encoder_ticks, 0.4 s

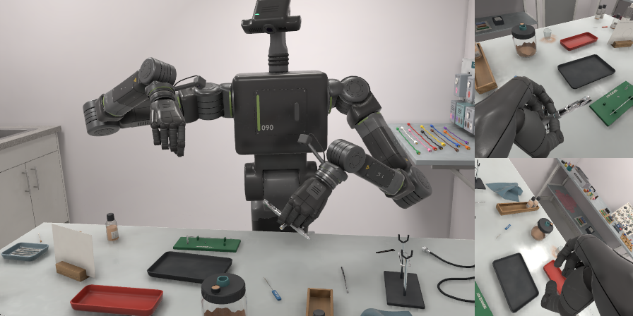R joints 72 72 -46 128 79 -80 33, 397 -261 264, 6 2 -100, 94 34 6, 12, tips 17 28 106, 18 67 108, 6 43 75, -10 40 66, -21 39 60. L joints 32 26 -40 117 54 -74 46, 377 -18 90, -31 -52 -79, -90 42 8, 0, tips 17 -35 105, 19 -55 108, 7 -43 68, -10 -40 60, -21 -40 55. Torso joints 369. Base. Camera 1378 -68 502, -97 -5 -24, -4 100 -4
2863,2870,1523,3504,2950,1137,2423,12,17,28,106,18,67,108,6,43,75,-10,40,66,-21,39,60,2413,2339,1596,3383,2665,1209,2568,0,17,-35,105,19,-55,108,7,-43,68,-10,-40,60,-21,-40,55,369,0,0,2048

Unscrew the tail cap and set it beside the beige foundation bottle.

2862,2871,1523,3504,2950,1137,2422,13,17,28,105,18,67,107,6,43,75,-10,40,66,-21,39,60,2407,2271,1723,3179,3051,1267,2406,0,20,-56,92,23,-35,92,7,-43,64,-10,-41,58,-21,-41,52,369,0,0,2048
